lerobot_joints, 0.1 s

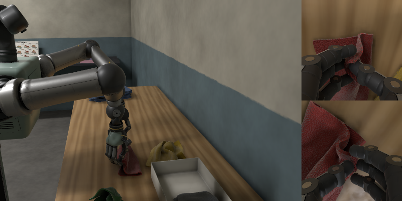R joints 103 12 -114 108 -66 4 -29, 447 -18 63, 2 1 -100, -83 -56 -2, 2, tips 0 -6 142, 23 6 144, 0 13 146, -23 4 144. L joints 109 39 -119 116 -67 3 -15, 480 192 91, 6 0 -100, 100 1 6, 2, tips 0 5 143, 23 -3 144, 0 -14 148, -23 -3 145. Torso joints 705. Base. Camera 377 -1132 674, 18 94 -29, 98 -19 0
{"right_j1.pos": 102.9, "right_j2.pos": 11.9, "right_j3.pos": -114.2, "right_j4.pos": 108.1, "right_j5.pos": -65.7, "right_j6.pos": 4.1, "right_j7.pos": -29.2, "right_grip.pos": 1, "right_thumb_x.pos": 0.0, "right_thumb_y.pos": -6.3, "right_thumb_z.pos": 141.8, "right_index_x.pos": 23.0, "right_index_y.pos": 6.2, "right_index_z.pos": 144.2, "right_middle_x.pos": 0.0, "right_middle_y.pos": 13.3, "right_middle_z.pos": 146.3, "right_ring_x.pos": -23.0, "right_ring_y.pos": 4.1, "right_ring_z.pos": 143.7, "left_j1.pos": 109.2, "left_j2.pos": 38.9, "left_j3.pos": -119.0, "left_j4.pos": 116.1, "left_j5.pos": -67.5, "left_j6.pos": 3.0, "left_j7.pos": -14.9, "left_grip.pos": 2, "left_thumb_x.pos": 0.0, "left_thumb_y.pos": 5.5, "left_thumb_z.pos": 142.6, "left_index_x.pos": 23.0, "left_index_y.pos": -3.1, "left_index_z.pos": 144.1, "left_middle_x.pos": 0.0, "left_middle_y.pos": -14.2, "left_middle_z.pos": 148.1, "left_ring_x.pos": -23.0, "left_ring_y.pos": -2.7, "left_ring_z.pos": 144.6, "t1.pos": 704.8, "forward.pos": 0.0, "left.pos": 0.0, "turn_left.pos": 0.0}

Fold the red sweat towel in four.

{"right_j1.pos": 104.3, "right_j2.pos": 12.4, "right_j3.pos": -113.4, "right_j4.pos": 105.2, "right_j5.pos": -66.7, "right_j6.pos": 6.9, "right_j7.pos": -30.7, "right_grip.pos": 0, "right_thumb_x.pos": 0.0, "right_thumb_y.pos": 0.8, "right_thumb_z.pos": 138.4, "right_index_x.pos": 23.0, "right_index_y.pos": 4.6, "right_index_z.pos": 143.5, "right_middle_x.pos": 0.0, "right_middle_y.pos": 3.3, "right_middle_z.pos": 143.3, "right_ring_x.pos": -23.0, "right_ring_y.pos": 4.1, "right_ring_z.pos": 143.2, "left_j1.pos": 109.5, "left_j2.pos": 38.1, "left_j3.pos": -118.6, "left_j4.pos": 113.0, "left_j5.pos": -68.1, "left_j6.pos": 5.4, "left_j7.pos": -17.0, "left_grip.pos": 0, "left_thumb_x.pos": 0.0, "left_thumb_y.pos": -4.4, "left_thumb_z.pos": 137.6, "left_index_x.pos": 23.0, "left_index_y.pos": -2.1, "left_index_z.pos": 144.0, "left_middle_x.pos": 0.0, "left_middle_y.pos": -1.4, "left_middle_z.pos": 143.7, "left_ring_x.pos": -23.0, "left_ring_y.pos": -0.4, "left_ring_z.pos": 143.6, "t1.pos": 704.9, "forward.pos": 0.0, "left.pos": -0.1, "turn_left.pos": 0.0}
